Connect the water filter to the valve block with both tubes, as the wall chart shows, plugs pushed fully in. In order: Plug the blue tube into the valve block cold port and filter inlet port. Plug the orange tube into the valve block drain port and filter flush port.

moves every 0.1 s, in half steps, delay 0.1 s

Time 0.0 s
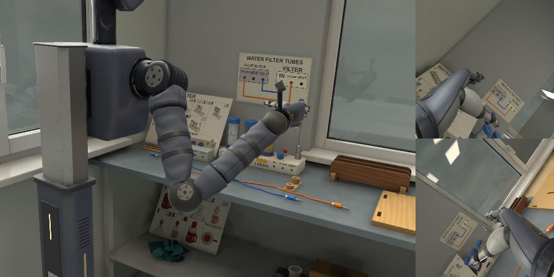C515 R566552575481496598598497519096t515488623i521606624m504606625r487607622l472604602e492604498 L457554696599488506510535407096t515512623i521394624m504394625r487393622l472396602e363614625

hold
B500500498
B500500492
B500500484
B500500476
R501500498 B500500468
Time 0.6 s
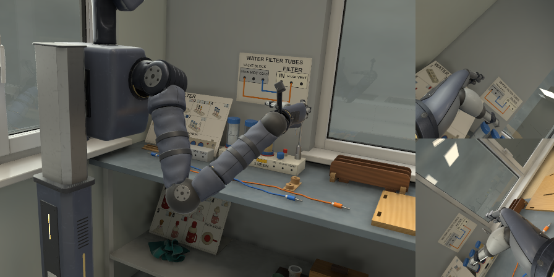C515 R566552571484496599599497516096t515488623i521606624m504606625r487607622l472604602e490604497 L461554695599488503507535407096t515512623i521394624m504394625r487393622l472396602e364614626

L503500499 B500500461
R501500498 B500500454
B500500448
R499500497 B500500442
B500500437
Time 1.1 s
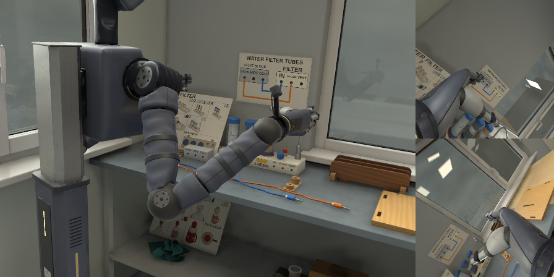C515 R567552544501496600600497499096t515488623i521606624m504606625r487607622l472604602e480604486 L484554685598488486491535407096t515512623i521394624m504394625r487393622l472396602e376614634

L501500498 B500500432
B500500428
R501500498 B500500424
B500500422
B500500420
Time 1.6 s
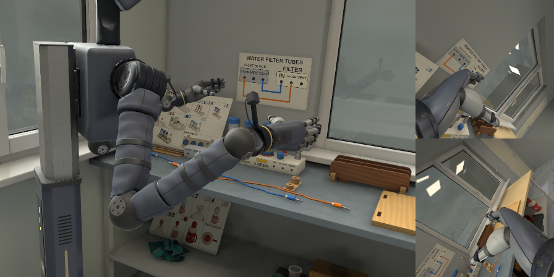C515 R558552504528496596596498472096t515488623i521606624m504606625r487607622l472604602e459604471 L516554661591488460466535413096t515512623i521394624m504394625r487393622l472396602e398614641

B500500418
B500500417
B500500418
B500500420
B500500421
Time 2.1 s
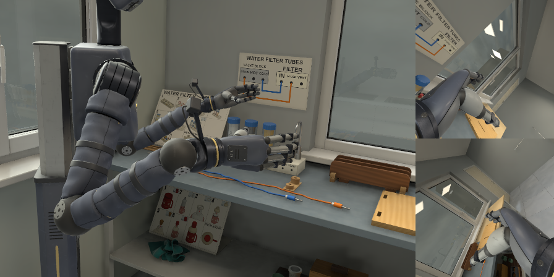C515 R534552462556496583583497444096t515488623i521606624m504606625r487607622l472604602e430604462 L544554625574488434441535427096t515512623i521394624m504394625r487393622l472396602e425614642

B500500423
B500500427
B500500432
R499500502 B500500436
B500500441
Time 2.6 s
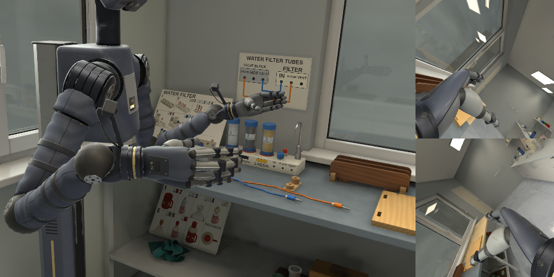C515 R503552433577496564564497423096t515488623i521606624m504606625r487607622l472604602e403604462 L558554587553488416423535447096t515512623i521394624m504394625r487393622l472396602e449614636

B500500447
B500500454
R502500501 B500500460
L501500503 B500500467
B500500475
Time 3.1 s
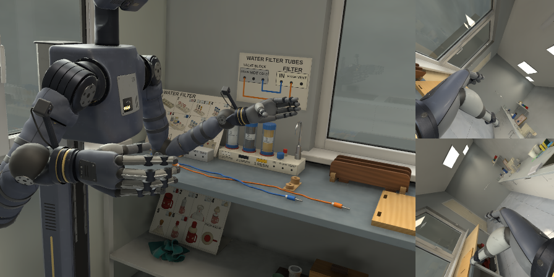C515 R479552419587496549549497413096t515488623i521606624m504606625r487607622l472604602e384604466 L561554560537488408415535462096t515512623i521394624m504394625r487393622l472396602e463614628

R501498503 B500500483
R503498503 L499500504 B500500491
B503500497
B513500500
B527500501
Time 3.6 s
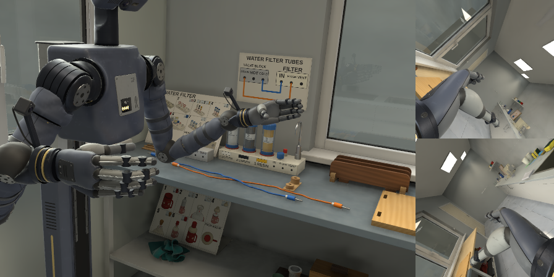C515 R474552417589495545545497411096t515488623i521606624m504606625r487607622l472604602e380604468 L561554554532488406413535465096t515512623i521394624m504394625r487393622l472396602e468614626

L510504497 B541500501
B551500500
B556500500
B556500500
B551500500
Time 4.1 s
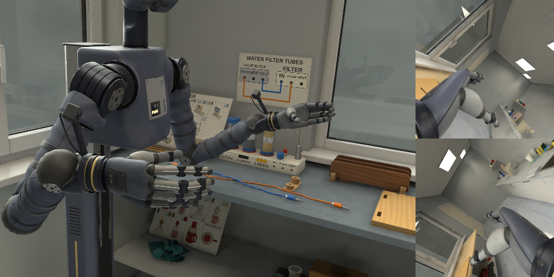C515 R499552409589496545545498411096t515488623i521606624m504606625r487607622l472604602e401604461 L586555546533488406413535465096t515512623i521394624m504394625r487393622l472396602e489614619

B542500499
B530500500
B515500500
B503500502
B499500508
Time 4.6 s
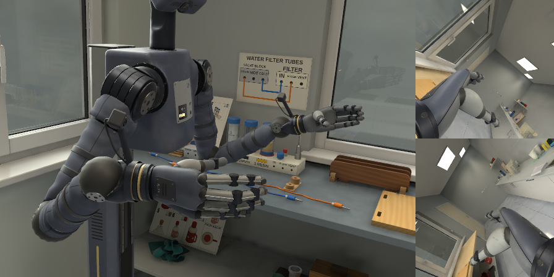C515 R515553403589496545545498411096t515488623i521606624m504606625r487607622l472604602e420604455 L603555541532488406413535466096t515512623i521394624m504394625r487393622l472396602e508614612

B499500516
R504502500 B500500524
B500500530
R504500501 L501500503 B500500537
B500500544
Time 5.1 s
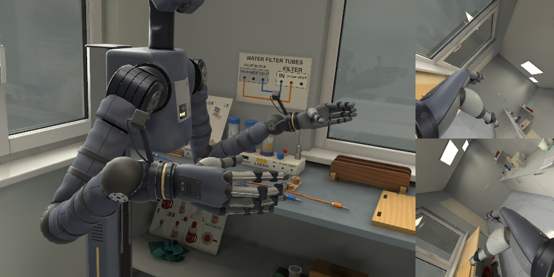C515 R526553408585496552552498414096t515488623i521606624m504606625r487607622l472604602e426604452 L602555553540488409416535458096t515512623i521394624m504394625r487393622l472396602e503614616

B500500550
B500500555
L502502501 B500500561
B500500566
R499498502 B500500570
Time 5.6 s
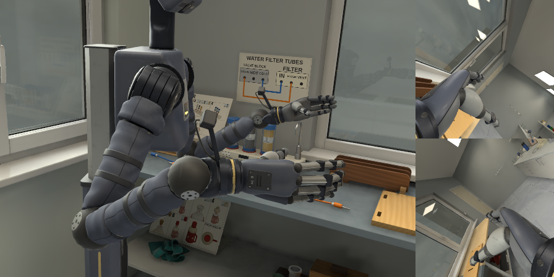C515 R552552426573496568568498427096t515488623i521606624m504606625r487607622l472604602e445604448 L596554583558488419426535442096t515512623i521394624m504394625r487393622l472396602e488613624

L499500502 B500500573
R502500501 L499500502 B500500576
B500500579
B500500581
B500500583
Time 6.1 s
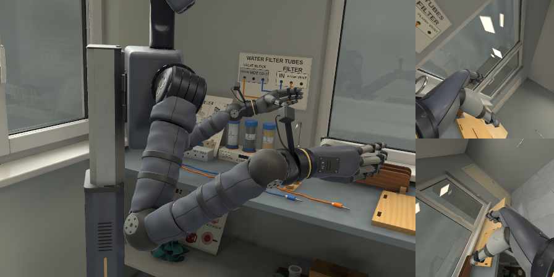C515 R582552459550496587587497450096t515488623i521606624m504606625r487607622l472604602e472604449 L579554622579488440446535423096t515512623i521394624m504394625r487393622l472396602e464613630

B500500583
B500500583
B500500582
B500500581
B500500579
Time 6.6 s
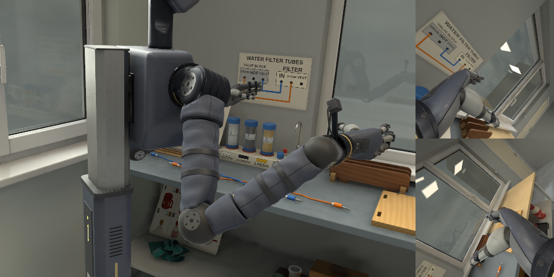C515 R602552502520496598598497479096t515488623i521606624m504606625r487607622l472604602e501604459 L548554656594488467473535410096t515512623i521394624m504394625r487393622l472396602e436613628

B500500576
R498500499 B500500572
B500500568
B500500564
B500500559
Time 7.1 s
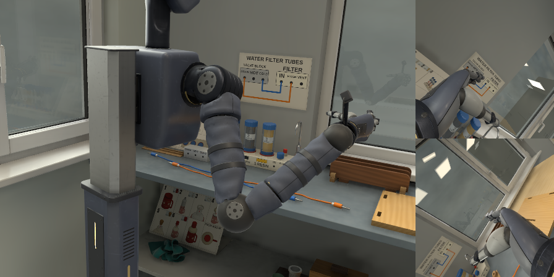C515 R608552544493496600600497507096t515488623i521606624m504606625r487607622l472604602e523604475 L513554677599488494499535406096t515512623i521394624m504394625r487393622l472396602e413613619

B500500554
B500500548
R501500498 B500500541
L503498499 B500500534
R501500498 B500500527
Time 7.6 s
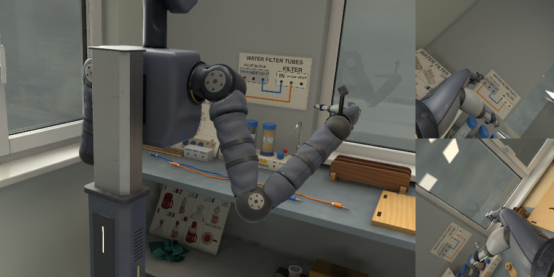C515 R605552572474496597597497526096t515488623i521606624m504606625r487607622l472604602e535604489 L487554685598488513516535408096t515512623i521394624m504394625r487393622l472396602e399613609

R501500498 B500500520
B500500513
R501500498 L503500499 B500500506
hold
R501500498
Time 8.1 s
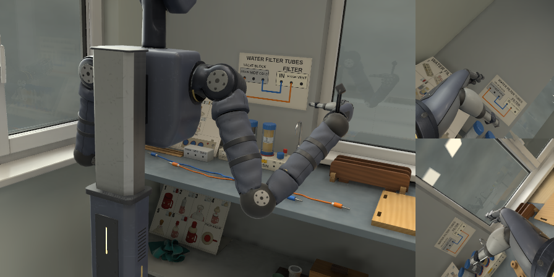C515 R603552580469496595595497531096t515488623i521606624m504606625r487607622l472604602e539604495 L480554687598488518521535409096t515512623i521394624m504394625r487393622l472396602e396614605

hold
hold
hold
Li499500500m500504500
Li498500500m500524497r500516501l500505502
Li496500500m501551480r500543492l502529507
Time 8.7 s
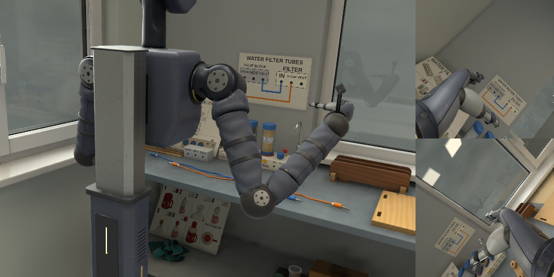C515 R603552580469496595595497531096t515488623i521606624m504606625r487607622l472604602e539604495 L480554687598488518521535409096t515512623i521394624m504396625r487393622l472396602e396614605

Li495500500m502555456r502563465l506558491
Lm502535456r503549448l507559464
Lm501513472r502523457l505534455
Lr501504479l501508466
Lm500501495l500500488
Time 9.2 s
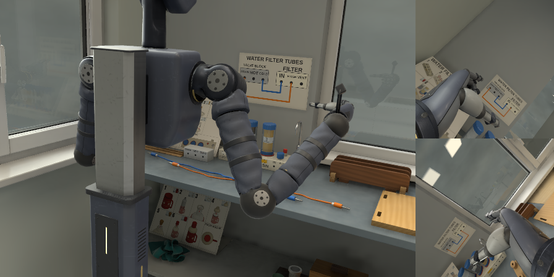C515 R603552580469496595595497531096t515488623i521606624m504606625r487607622l472604602e539604495 L480554687598488518521535409071t515512623i515396624m506456578r490460572l479462569e396614605

Lr500500498l501500498
Ri499500500m500496500 Lr500499496l500500497
Ri497500500m500476497r500484501l500495502 Lr500500498l500499497
Ri496500500m501449480r500456492l502471507 Lr500500498l500500498
Ri495500500m502445456r502438465l506442491 Lr500500499
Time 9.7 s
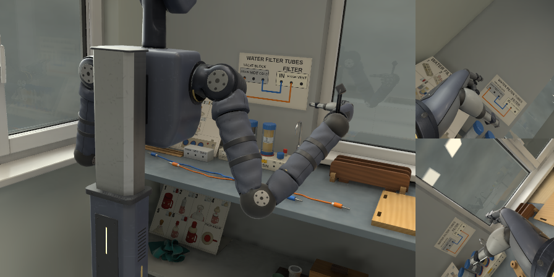C515 R603552580469496595595497531095t515488623i519606624m504591624r487598623l472601604e539604495 L480554687598488518521535409071t515512623i515396624m506456574r490460567l478461560e396614605

Rm502465456r503451448l507441464
Rm501487472r503477457l505466455
Rr501496479l501493467
Rm500499495l500501486
Rr500501496l501500495
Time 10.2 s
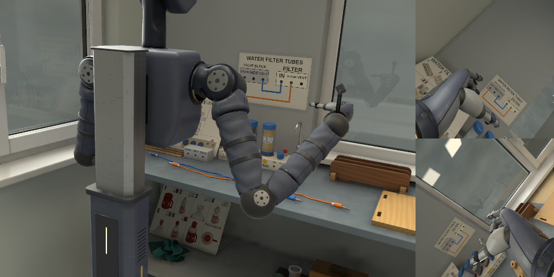C515 R603552580469496595595497531072t515488623i515605624m506544578r490539570l478539563e539604495 L480554687598488518521535409071t515512623i515396624m506456574r490460566l479461560e396614605

hold
Rr500500498l500500499
Rr500500499l500500499
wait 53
R497512501494500498500t500507502i500487502 L497504501500500504500t500493501i500507501
R493528502489498494500t500512501i500483498 L493510502502498511500t500488501i500512501
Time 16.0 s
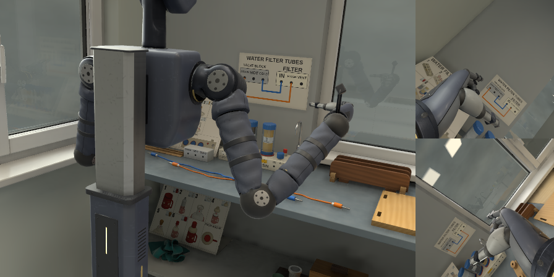C515 R603552580469496595595497531072t515488623i515605624m506544574r490540566l479539560e539604495 L480554687598488518521535409071t515512623i515396624m506456574r490460566l479461560e396614605

R487548501483496489500t500511501i500484496 L488516504502498522500t500487501i500512500
R483564504476496485500t500510499i500488487 L483520506504498529500t500489498
R481572506470494483500t500509495i501488485 L482524508505498534500t500489492i500508489
R481574506468494482500t500511488i501489488 L482528508504496536500t500486483i500511482
R481574506468494482500t500512483i501490494 L483528506504496536500i501510484
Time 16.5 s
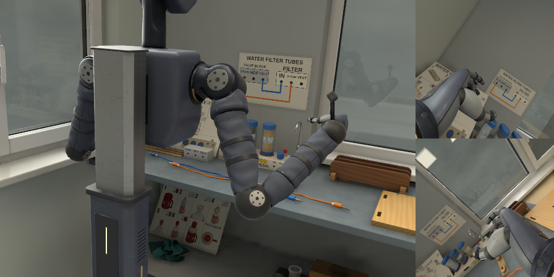C515 R600567581466517593593493535043t515504623i515580613m506544574r490540566l479539560e535603491 L477560688598509520515541410045t515494622i515413624m506456574r490460566l479461560e386609609

R480572508469494480500t501510487i501492499 L483528506506498536500t501490489i501509491
R482566508469494480500t501512493 L485528507506498536500t501490496i501510498
R482562508469494480500t501511498 L484528509506498536500t501494499i500502499
R484560509469494480500t500505498i501494498m500500499r500500499l500500499 L484530509506500536500t500491498i501508497m500500498r500499498l500499498
R485556507469494480500t500498500i500499500m500499500l500501500 L485530507506500536500t500499500i500503500m500501500r500499500l500499500
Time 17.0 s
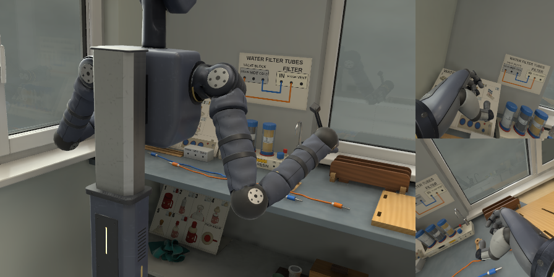C515 R595588583468549581589488543019t517522607i517569608m506544574r490540566l479539560e532601486 L472569691588540524502549413020t517478607i517429608m506456574r490460566l479461560e374601615

R485552507469494480500t500499500l500500501 L485532507506498536500
R484550509471496481500t500501500i500499500l500500501 L485532507506498536500t501500501m500500501r500500501l500500501
R486546510471496481500t501510497i502491496m500500498r500501498l500500498 L486534508506500536500t500495498i501507498m500500499r500500499l500500499
R488542510469494480500t500502499i500499499m500501500r499500500l500500499 L486536508506500536500t500499500i500501500m500499500r500501500l500501500
R487540512469494480500t500501500i499503501r500500501 L486538508506500536500i500499500e481466523
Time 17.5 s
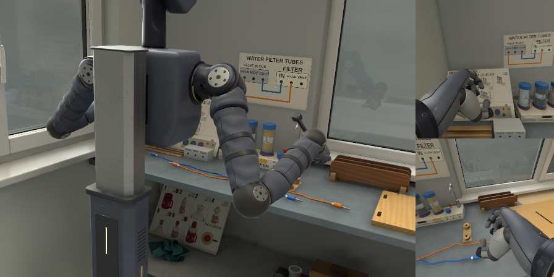C515 R591603584476575562585485551014t517525606i518565607m506543574r490540565l479539560e533598484 L467579693570566528485552416014t517474606i517433607m506457574r490459566l478460560e366592621

R487538512470496478500l500500501 L487536506504502536500t500502501r500500501e485468524
R488534510470496478500 L485538507504502536500e492476521
R488532510471494481500 L485540507506500536500e497482518
R489530511471494481500 L486540508506500536500
R491528512469494480500 L489542507504502536500
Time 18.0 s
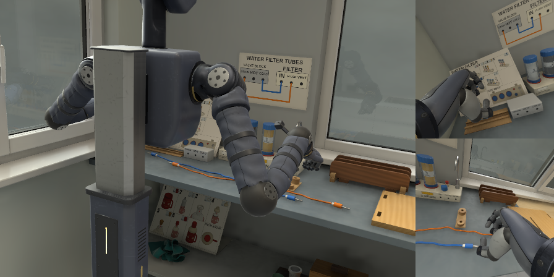C515 R588614586490593536579485560015t517526606i517568608m506544574r490540566l478539559e538598486 L462591695543584531467547418015t517474606i517432607m506456574r490460566l478461560e363585626

R491526514469494480500 L489544507504502536500
R489524513472494479500 L486546508504502536500
R489522511472494479500 L486546508506502536500
R491522512472494479500 L487546506506500536500
R493522512470494478500 L489548507504500536500
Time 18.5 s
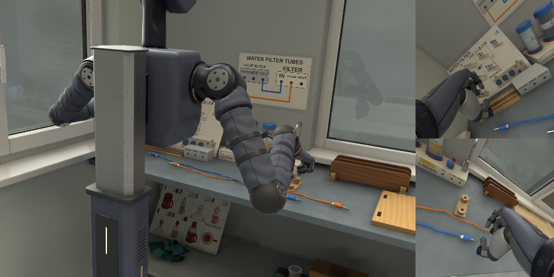C515 R586622589508599508573489568015t517526606i517568608m506544574r490540566l478539559e545600493 L457603697513593535451537421015t517474606i517432607m506456574r490460566l478461560e365584631

R493520512470494478500 L488550508501502537500
R491518512472492479500 L486552508501502537500
R492518510472492479500 L487552506504502536500
R492518510472492477500 L487552506504500536500
R494520511474492478500 L486554508501500537500
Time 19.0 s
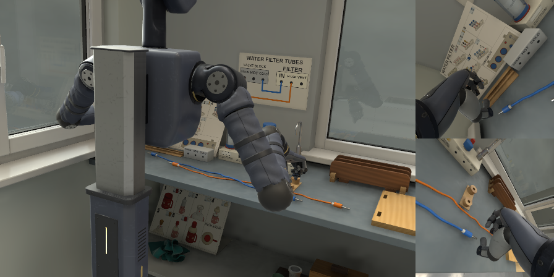C515 R585627591529594482566494575015t517526606i517568608m506544574r490540566l478539559e552602503 L452617699482591538440520423015t517474606i517432607m506456574r490460566l478461560e371587634

R494518511476492478500 L488552508500500534500
R493516508477492481500 L489548507501500532500
R493512506482494485500e509504522 L490536503502502524500
R497508503489496489500e508502514 L493522502501502515500
Re504500506 L497512501
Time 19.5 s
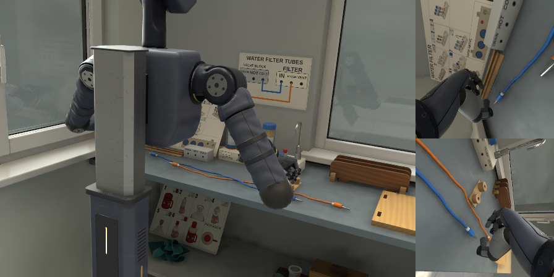C515 R584631593547581465560499580015t517526606i517568608m506544574r490540566l478539559e554604510 L448630701455580539436502423015t517474606i517432607m506456574r490460566l478461560e378590635

R500500500498500499500 L500502500501500503500
L500500500
hold
R500504500 L500502500
R501514498 L497512503498498499500
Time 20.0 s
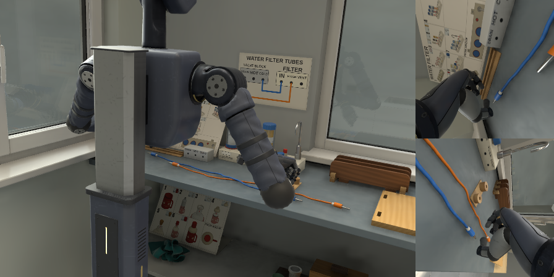C515 R584631593549579463560500580015t517526606i517568608m506544574r490540566l478539559e555604511 L448632702453579540436500423015t517474606i517432607m506456574r490460566l478461560e379591635

R501526498500498500500 L493526506
R503538497 L489538507500496500500e500502496
R506546496500498500500 L488546508
R505542498 L491540507
R503532497t501504500i501496500 L494532504t500496500i500504500
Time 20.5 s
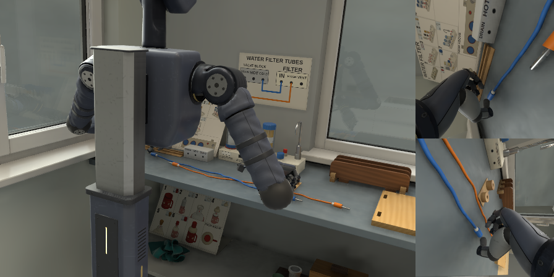C515 R585639592550579464559500581015t517526606i517568608m506544574r490540566l478539559e553604509 L446639703452579538438500422015t517474606i517432607m506456574r490460566l478461560e380592634

R501520496i501495500 L497522503t500495500
R501512498t501504500 L500514500i500505500
R500508500t500503500i500495500 Lt501497500i501505500
hold
Ri500495500 Li501505500
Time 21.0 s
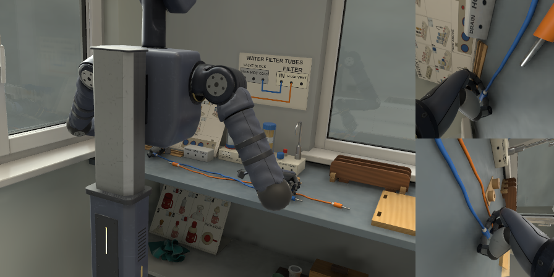C515 R585644592550579464558499581009t517530606i518564607m506544574r490540566l478539559e552604509 L445644704452579539438500422009t517470606i518436607m506456574r490460566l478461560e380593633

Rt500502500i500495500 Lt500498500i500505500
Rt500502500 Lt500497500
Ri501495500 Lt501500500i500500501
Ri501498499 Lt501497498i501503498m500500499r500500499l501499499
Rt501505497i501494497m500500497r500500497l501500498 Lt501493496i501507496m500500497r500500497l501500497
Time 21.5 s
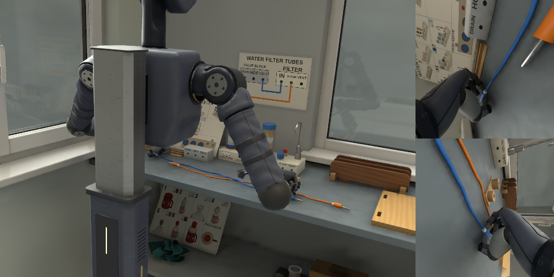C515 R585644592550579465558499581005t517533606i518561608m506544574r490540566l478539559e552604509 L445644704452579539438501422005t517468607i518440608m506456574r490460566l478461560e380593633

R497506497497498501500t502509495i502491495 Lt502490495i502510495
R497498501499496502500i502490496m500500497l501500497 L501498496500502500500t501492496m500500497r500500497l501500497
R497488507499492502500t501509496m500500497r500500497 L507488494500506500500t501491496i502510496m500500497r500500497l501499497
R496472518500484500500i501490496m500500497l500500498 L514474490498510499500t500492497m500500497r500500497
R492458527500478500500t500507497i500493497m500500497r500500497l500500498 L519462488498516499500t500495498i500506498m500500497r500500497l500500498
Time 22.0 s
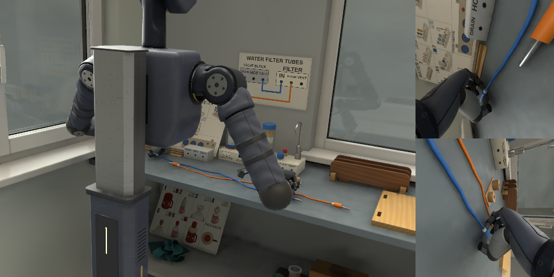C515 R585643593551579466556500583003t518533606i519560607m506544570r490540563l479539557e553604508 L446643703453579540436500423004t518467606i519441607m506456570r490460562l479461556e380593633

R489456534501472503500t500504498i500496498m500500497r500500497l500500498 L525458484498522499500t500497498i500505498m500500497r500500497l500500498
R489460541501468503500m500500497l500501498 L530460481499526497500m500500497l500500498
R490464543501466503500i501495497m500500497r500501497l500501498 L533464480499528497500m500500497r500499497l500499498
R490466543502464505500m500500497l500501498 L536466479497530497500m500500497
R491472541502464505500t501505498i501494497l500501498 L536468479497532497500
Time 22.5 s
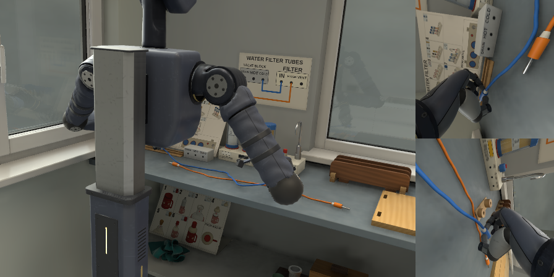C515 R583632603557580481531500595003t517533606i518560608m506544566r491540559l479540553e561600510 L453633699463580547421501438004t517467606i518441608m506456565r490460558l479460553e376588636

R490476543503464503500t501506497i501493496m500501498r499501498 L536472479497532497500
R490484543503464503500t501508497i501492496l500501499 L536480479497530497500m500499499r499499499l500499499
R490490543500464504500t501509496i502491495r499501499 L536490479497530497500t501496498
R492494544500464504500t501510496i502490495r500502499 L536494479499530497500t501497498r499499499
R492496544503464503500 L536494479499530497500t500496498r500498499
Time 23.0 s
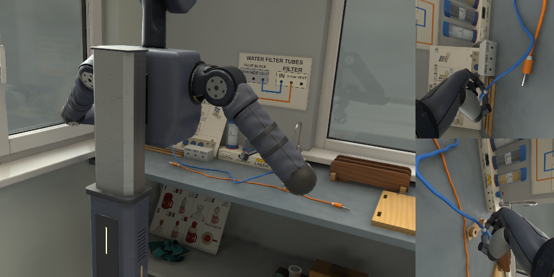C515 R580627616557582502497499600004t517534606i518560607m506545563r490542556l478542551e570593513 L464627693481582554407501464004t517467606i518441608m506455563r490458556l478459551e374584638

R491496541503462503500t501510495i502489495 L536496479497530497500t500497498
R493496542502464505500 L535496481497532497500t500496498
R492496544502464505500 L535496481497532497500t500495498i501507497
R492496544501464503500 L535496481497530497500t501494497i502508496
R493496542501464503500 L536496479497530497500t501493496i502509495
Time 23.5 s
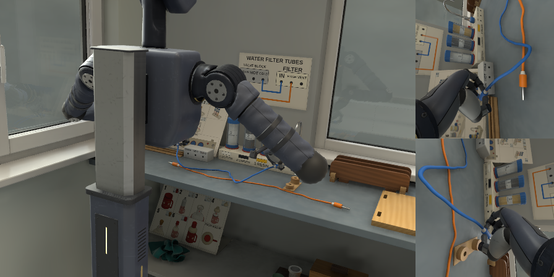C515 R578626629550584522463497593003t517534606i519559608m506545563r490543556l478542551e578586518 L474625688499583555400503493004t517467606i518441608m506455563r490457556l478458551e374580642

R495496543502464505500 L536496479497530497500t501492496i502510494
R494496545502464505500 L535496481497532497500t501490496
R494496545503464503500 L537496482497532497500e516474527
R494496545501464503500 L537496482497530497500
R495496543500464504500 L535496481497530497500t501490495
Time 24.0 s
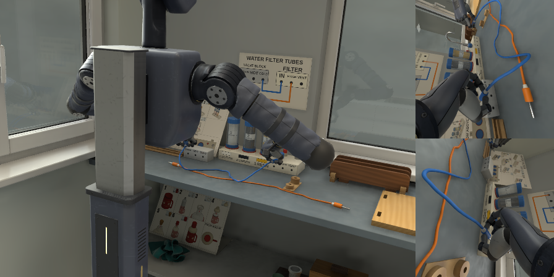C515 R575624642537584539434495575003t517534606i519559608m506545563r490543556l478542551e584579528 L485625682517584551403506522004t517467606i518441608m506455563r490457556l478458551e377575647

R495496543500466504500 L532496482499530497500
R494498540501468503500 L532494484499528497500
R493498530503476503500 L524496488499520497500
R495498519501484503500 L516498491498512499500t501492496i502509495
R498496510t502509496i501491495 L507498494498506499500t501493497i502508496
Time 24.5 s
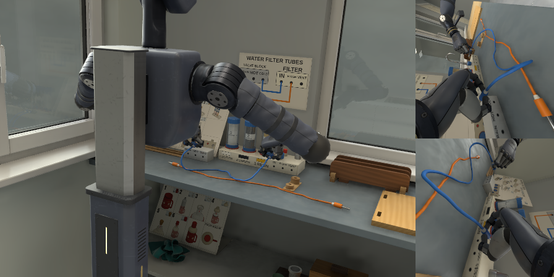C515 R573624653521585549415491552003t517534606i519559608m506545563r490543556l478542551e584579541 L494623678531584544412508546004t517467606i518441608m506455563r490457556l478458551e383571652

Rt501505498i500494497 Lt500497498i501505497
Rt501504498i500495497
hold
Ri501495497
hold
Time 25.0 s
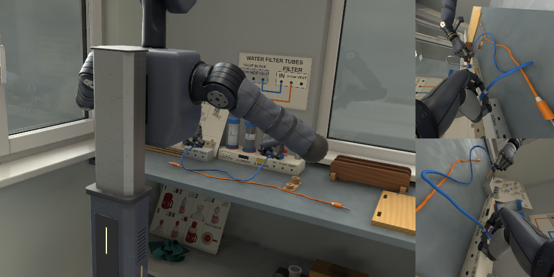C515 R573623655519585550413491549004t518533606i518559608m506545563r490543556l478542551e584579543 L495623677532584543413509548004t517467606i518441608m506455563r490457556l478458551e384571653

R500508500 L500508500
R500520500 L500522500
R499536502 L501538503
R500552504 L503552503500502500500
R502558505 L502558505
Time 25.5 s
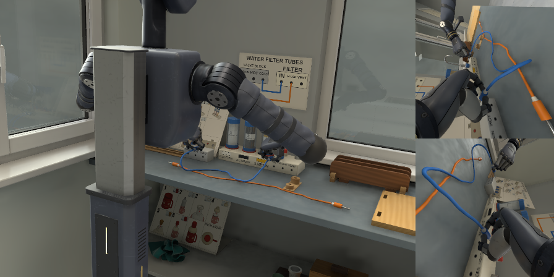C515 R573628655519585549413491549004t518534606i518560608m506545563r490543556l478542551e583581543 L495628677532585543413509548004t517467606i518441608m506455563r490457556l478458551e384573652

R502554507501500498500 L504552508
R504540508 L504538508
R504522508 L504522508
R504508506 L504510506
R501502503
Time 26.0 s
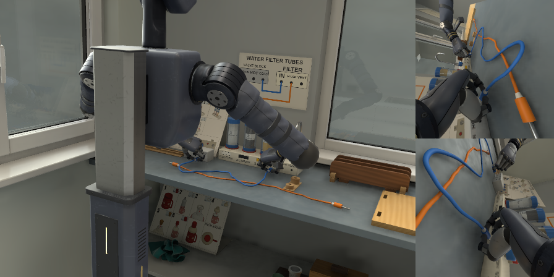C515 R574640657520584550413491549004t518534606i518560608m506545563r490543556l478542551e578586546 L496640679533585542413509549004t517467606i518441608m506455563r490457556l478458551e388578651

hold
hold
hold
hold
L497500501
hold
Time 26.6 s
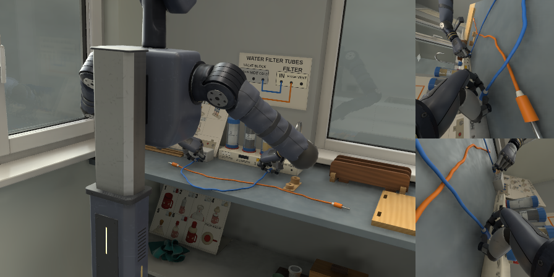C515 R574640657520584550413491549004t518534606i518560608m506545563r490543556l478542551e578587547 L497640679533585542413509549004t517467606i518441608m506455563r490457556l478458551e389578651

hold
hold
R500498504 L504496501
R501496509 L506494502
R501496513 L508494507
R503496514 L507496509
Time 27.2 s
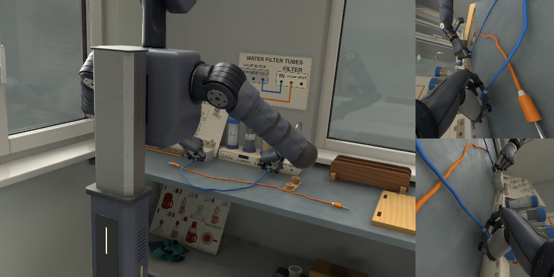C515 R574640659520584550413491549004t518534606i518560608m506545563r490543556l478542551e578587548 L497640680533585542413509549004t517467606i518441608m506455563r490457556l478458551e389578651

R503498514 L507496509
R506498513 L507498511
R507498511 L507500511
R505500508 L506500507
hold
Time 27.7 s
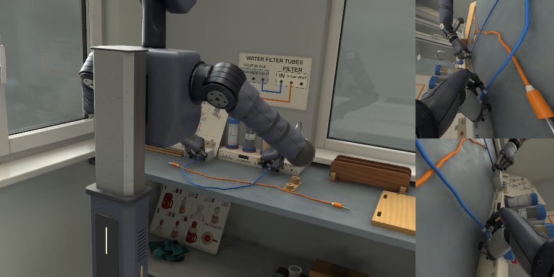C515 R575639662520584550413491549004t518533606i518560608m506545563r490543556l478542551e577586552 L499639683533585542413509549004t518467606i518441608m506455563r490457556l478458551e391578652

L499498502
R500498500
L500500500
hold
Lt499497499i501506497
